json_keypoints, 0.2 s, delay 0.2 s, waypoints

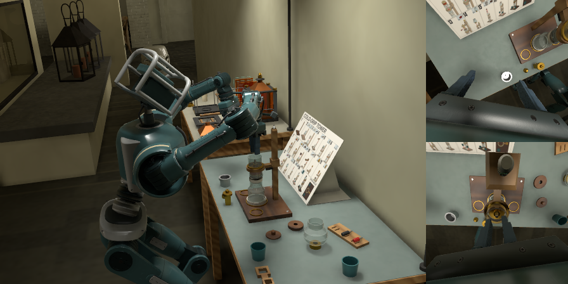R 424 8 248, 3 -1 -100, 27 -96 2, 21. L 400 277 269, 20 -15 -97, -61 -79 0, 92. Base. Camera 49 -1575 897, 12 93 -35, 99 -16 -7
{"right": {"points": [421.1, 9.1, 368.2, 418.6, 27.8, 247.9, 429.9, -11.9, 248.6]}, "left": {"points": [376.2, 294.9, 385.1, 365.7, 232.8, 268.6, 433.9, 321.5, 268.9]}, "base": [0.0, 0.0, 0.000]}

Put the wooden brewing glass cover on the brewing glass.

{"right": {"points": [416.0, -23.7, 375.2, 407.9, 14.2, 254.6, 430.2, -63.9, 256.0]}, "left": {"points": [376.5, 294.8, 385.1, 365.9, 232.8, 268.6, 434.2, 321.5, 268.9]}, "base": [0.1, -0.1, 0.000]}
